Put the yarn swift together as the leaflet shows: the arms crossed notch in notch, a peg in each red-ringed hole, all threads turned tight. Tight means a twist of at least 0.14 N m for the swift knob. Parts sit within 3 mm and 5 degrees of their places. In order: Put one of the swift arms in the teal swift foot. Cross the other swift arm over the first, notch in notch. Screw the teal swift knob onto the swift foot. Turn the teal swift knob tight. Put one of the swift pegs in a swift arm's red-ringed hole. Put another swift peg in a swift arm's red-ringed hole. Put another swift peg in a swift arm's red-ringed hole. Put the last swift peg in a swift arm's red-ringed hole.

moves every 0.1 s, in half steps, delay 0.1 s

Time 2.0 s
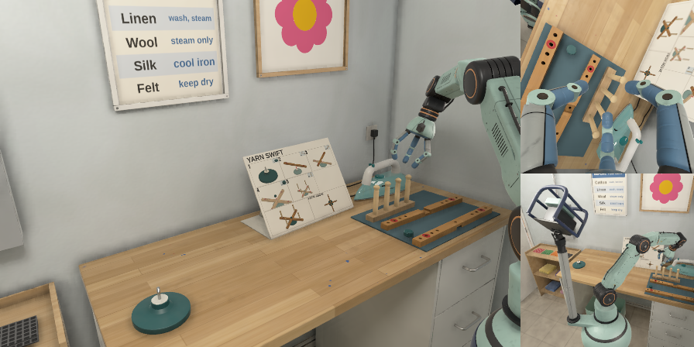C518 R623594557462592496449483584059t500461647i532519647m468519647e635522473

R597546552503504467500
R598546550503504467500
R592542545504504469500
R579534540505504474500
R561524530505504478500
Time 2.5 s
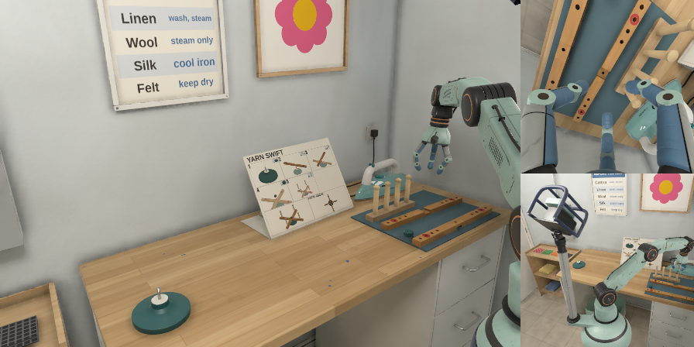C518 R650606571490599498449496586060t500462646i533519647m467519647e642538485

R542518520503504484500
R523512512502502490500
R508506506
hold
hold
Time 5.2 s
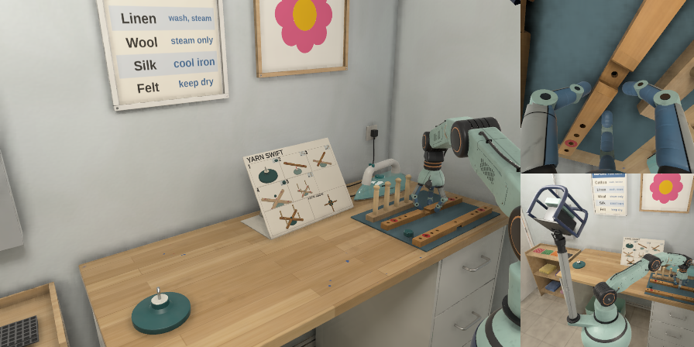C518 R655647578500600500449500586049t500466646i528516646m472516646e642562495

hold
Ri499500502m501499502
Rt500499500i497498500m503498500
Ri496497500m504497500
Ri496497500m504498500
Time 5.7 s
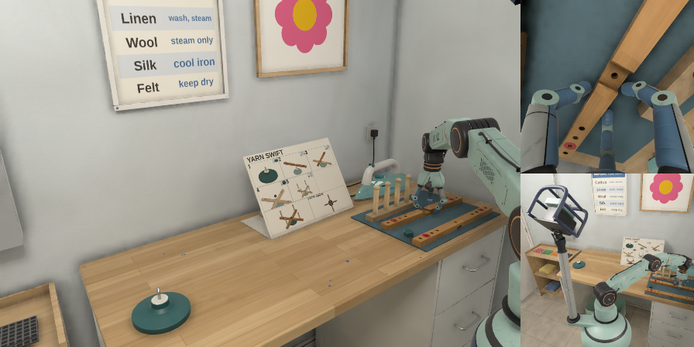C518 R655648578500600500449500586046t500466647i526515647m474515647e642562495

Ri496498500m504498500
Ri496498500m504498500
Ri496497500m504497500
Ri496497500m504497500
Ri495497500m500499500
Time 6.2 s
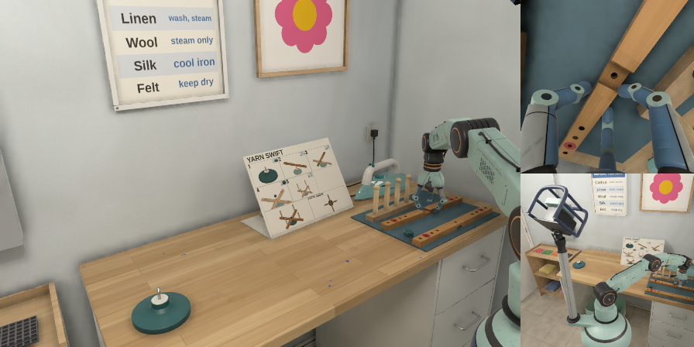C518 R655648578500600500449500586039t500466646i521512647m479513647e642562495

Rt500512497i486492493m514491493
Rt500524491i473484482m527484482
Rt500534483i466479470m536479470
Rt500534483i476481479m524481479
Ri477481479m523481479
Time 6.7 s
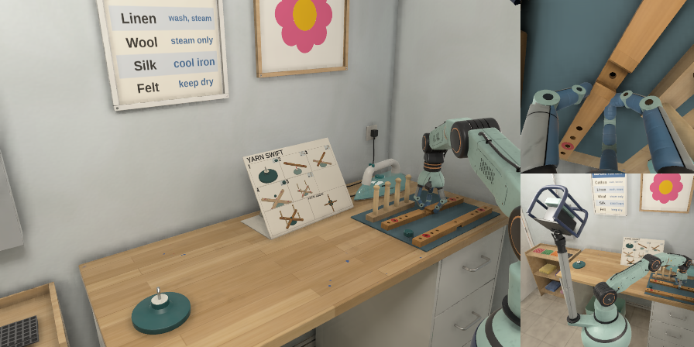C518 R655648578500600500449500586019t500468646i505509641m494509641e642562495

hold
Ri477481478m523480478
hold
R500496500
R500486500497500501500
R500474500494500504500
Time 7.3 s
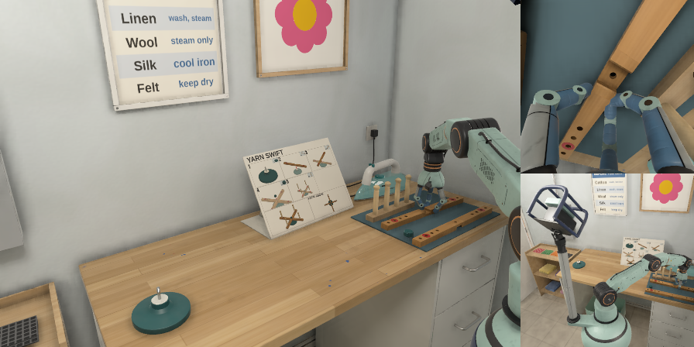C518 R655648578500600500449500586018t500469646i505509641m494509641e642562495

R501464503493500506500
R501456503493500506500m523481478
R500462500492500503500
R500470500494500504500
R500486500497500503500
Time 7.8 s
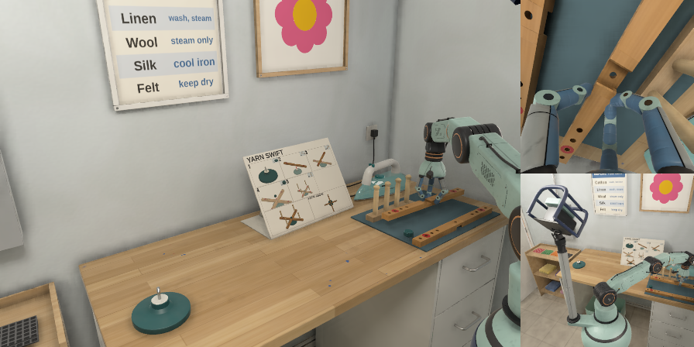C518 R655638578497600494449503586018t500469646i505509642m494509641e644567496

hold
hold
hold
R509488484
R520474467
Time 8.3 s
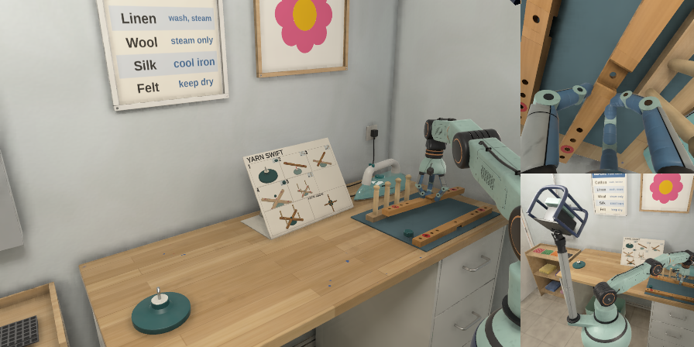C518 R655637578495600493449504586018t500470646i505509642m494509641e645570497

R525448456
R525432456
R519420471
R508422486
R503436497
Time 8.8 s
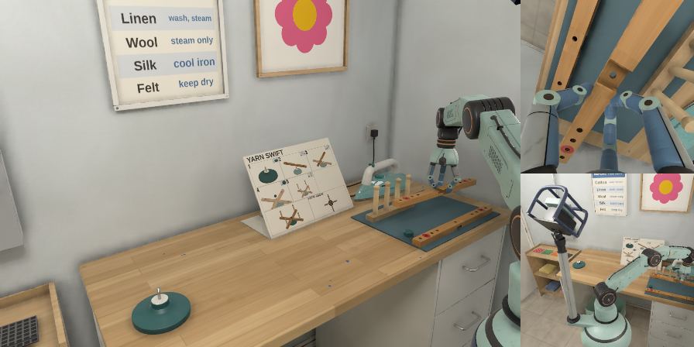C518 R660623569495600493449503586018t500470646i505509642m494509641e646547489

R500456500
R500478500
hold
hold
hold
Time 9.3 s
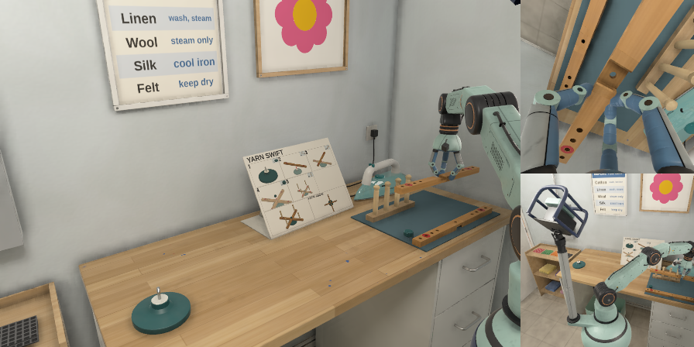C518 R661613569495600493449504586018t500470646i505509642m494509641e646544488

hold
B504503497
B510509491
B517515484
B523521479
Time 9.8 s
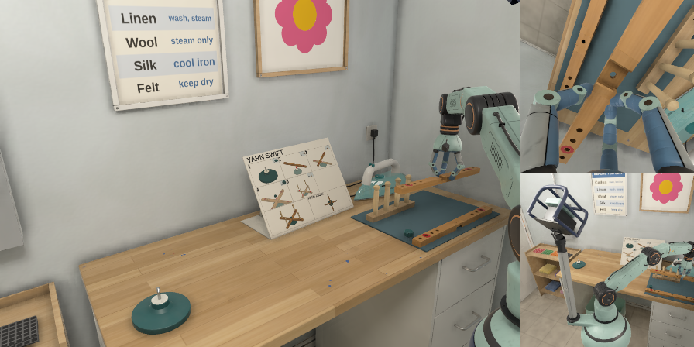C518 R661613568495600493450504586018t500470646i505509642m494509641e645545488

B529526474
B533530470
B537532467
B539533465
B539533465
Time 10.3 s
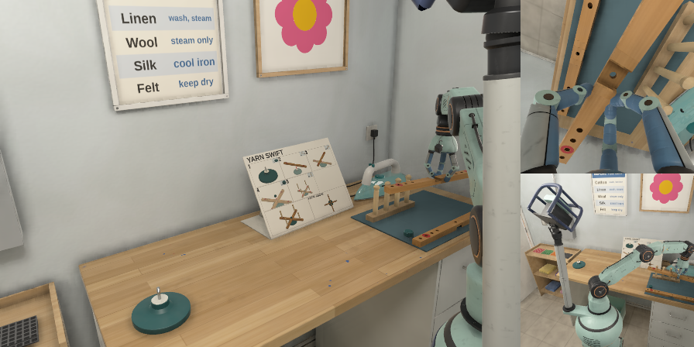C518 R655613565494600493459504591018t500470646i505509642m494509641e631545487

B537532466
B535530469
B532528471
B526523476
B520519481
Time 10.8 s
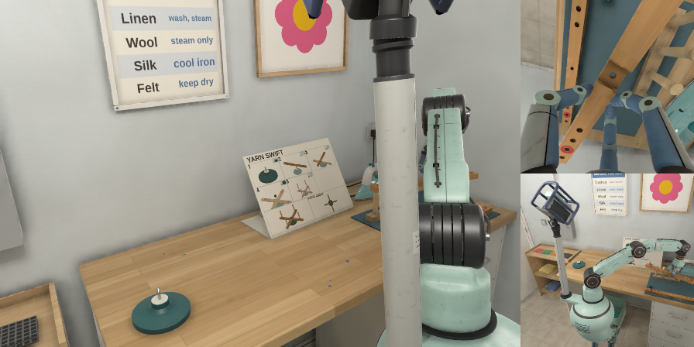C518 R647613562494600494470504595018t500470646i505509642m494509641e615545488

B514513487
B507506493
hold
hold
hold
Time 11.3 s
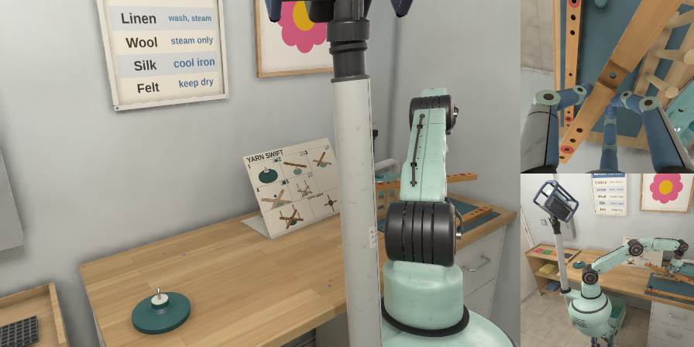C518 R645613562494600494475504597018t500470646i505509642m494509641e609544488

hold
hold
hold
hold
R480498496
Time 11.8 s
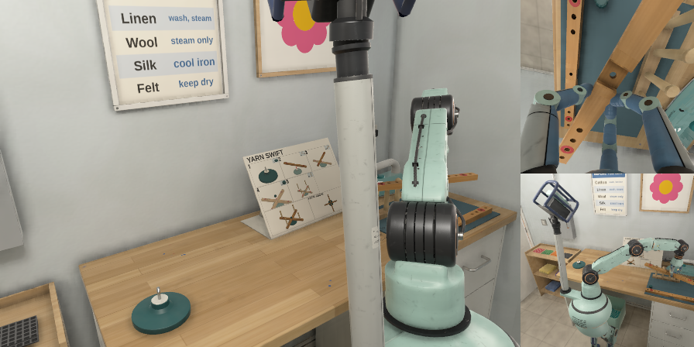C518 R645613562494600494474504597018t500470646i505509642m494509641e609545488

R457498491
R433498486
R418498480
R398498473
R383498470500498500500
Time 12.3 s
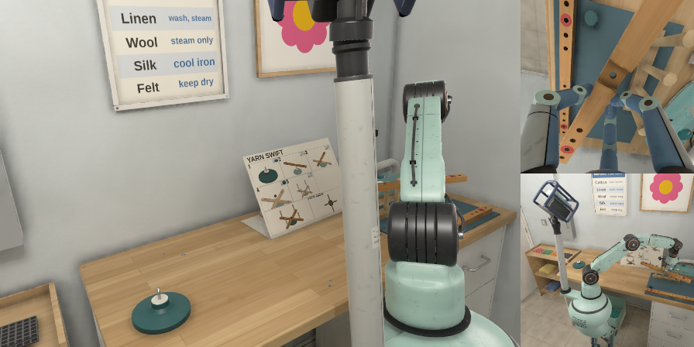C518 R632613559494600495475504597018t500470646i505509642m494509641e601534485

R379498465
R380498461498496502500
R380498457498496502500
R383498455500496500500
R381496451500494500500
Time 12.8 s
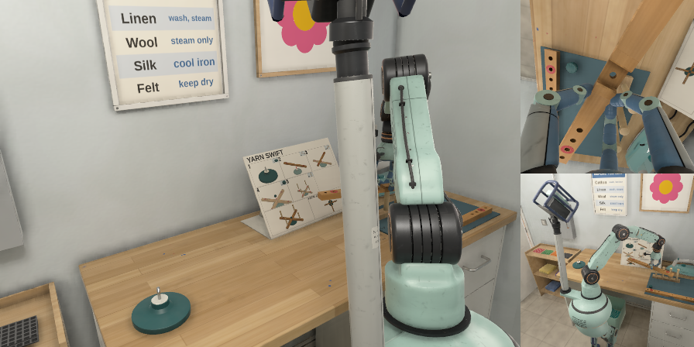C518 R600613549494600494472504596018t500470646i505509642m494509641e583518475

R382496447500494502500
R384498445500494502500
R388498444498494502500
R386498440498494502500
R389498438500494500500
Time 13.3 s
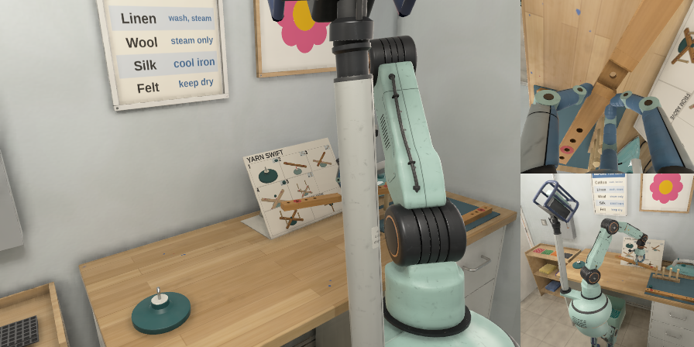C518 R568613535495600495467504594018t500470646i505509642m494509641e569508463

R389498434500494500500
R391498432498494502500
R391498432498494502500
R393500435500492502500
R391500434500492502500
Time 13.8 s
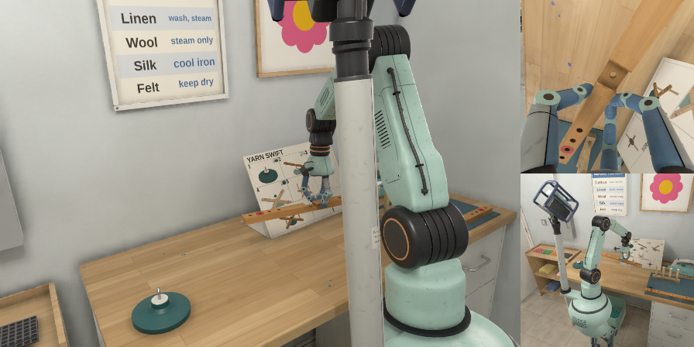C518 R538613517496600494462504592018t500470646i505509642m494509641e560503451

R391500432498494502500
R391500434498494502500
R389502436500494502500
R387504438500494502500
R388506440498494502500
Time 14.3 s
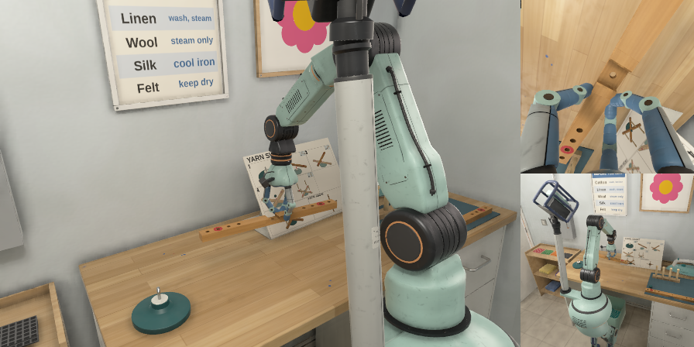C518 R508613499497600495456503590018t500470646i505509642m494509641e552502445

R386508440498494502500
R386510442500494502500
R384512442500494502500
R386512444500494502500
R384514445
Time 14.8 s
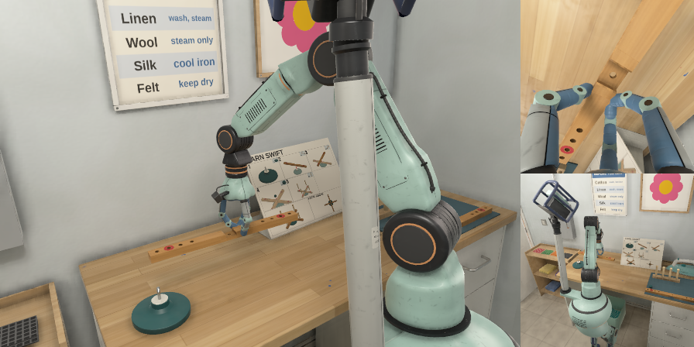C518 R477616483498600495451503587018t500470646i505509642m494509641e538506444

R384516445498496502500
R385518448498496502500
R393518453500496502500
R404516460
R421514468
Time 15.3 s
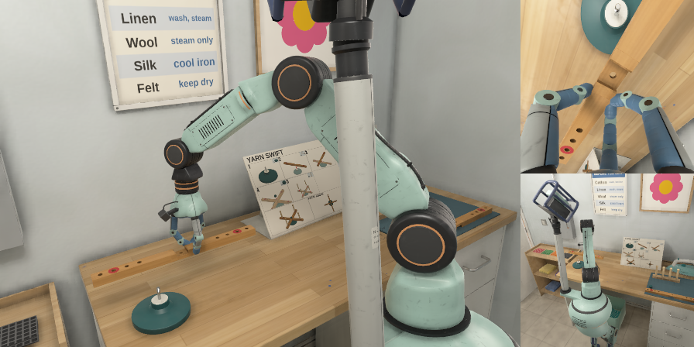C518 R447620468498600494448504585018t500470646i505509642m494509641e519517442

R444510479
R462506485
R479502491
hold
hold
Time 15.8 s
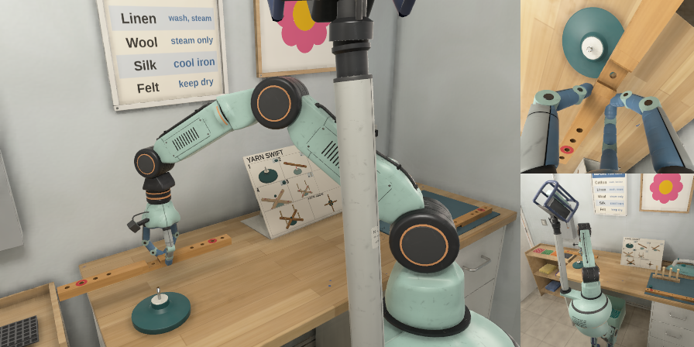C518 R433623462498600494447504585018t500470646i505509642m494509641e510525441

hold
R500500502
hold
R500500502
hold
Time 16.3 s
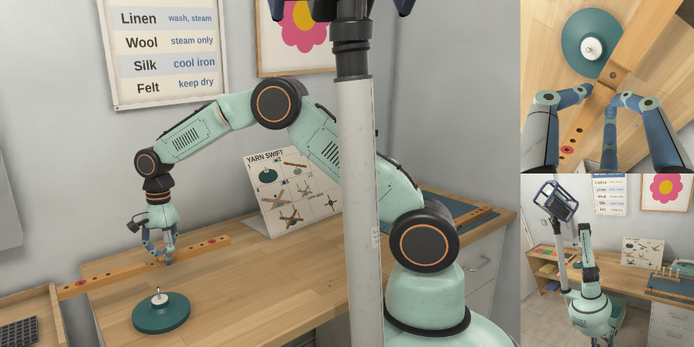C518 R433623462497600494448503585018t500470646i505509642m494509641e510526441

hold
hold
R508506483
R517512464
R522514454
R524514455
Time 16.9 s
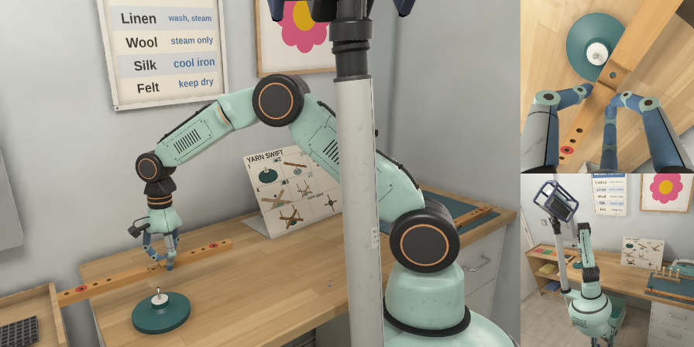C518 R435625458497600494448503585018t500470646i505509642m494509641e511524439

R516514470498500500500
R508516483
R503516494
R500514498
R500510500
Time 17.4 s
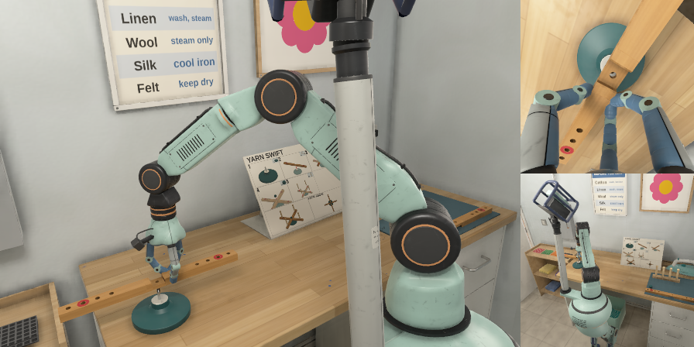C518 R438629452498600494448504585018t500470646i505509642m494509641e512522437

R500508500
R500508500
R500508500
R500506500
hold
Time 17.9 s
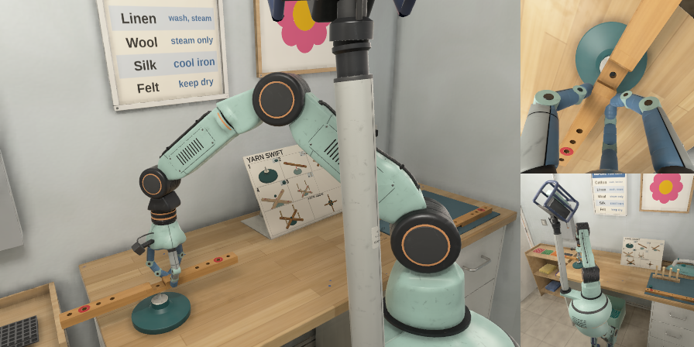C518 R438632452498600494448504585018t500470646i505509642m494509641e511523437

hold
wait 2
R500498500
hold
hold
R500506500
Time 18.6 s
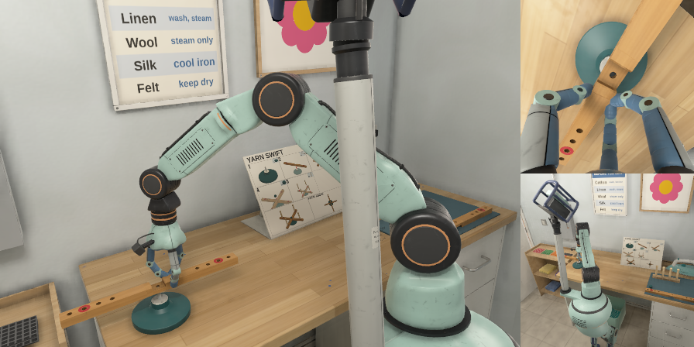C518 R438632452498600494448504585018t500470646i505509642m494509641e511523437

R500516500
R500520500
R500522500
R502520500
R500518500
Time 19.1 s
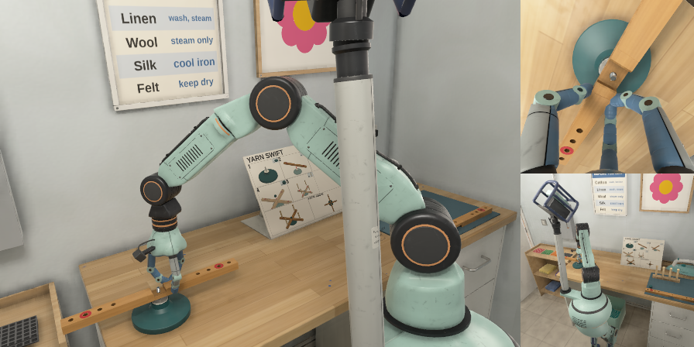C518 R438637452498600494448504585018t500470646i505509642m494509641e509525438

R500510500
hold
hold
Rt500525489i482485484m519485484
Rt500509498i493494496m507494496
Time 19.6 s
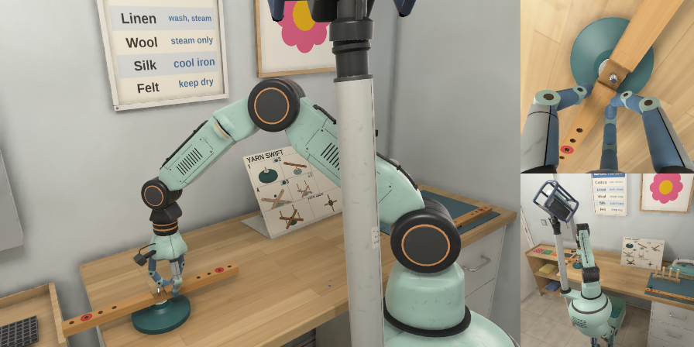C518 R438638452497600494448504585019t500470646i505509642m494509641e508526438

Rt500499500i501500500m499500500
Rt500497500i503502500m497502500
Rt500496499i504502500m496502500
Rt500492500i517507503m484506503
Ri520506504m482506504
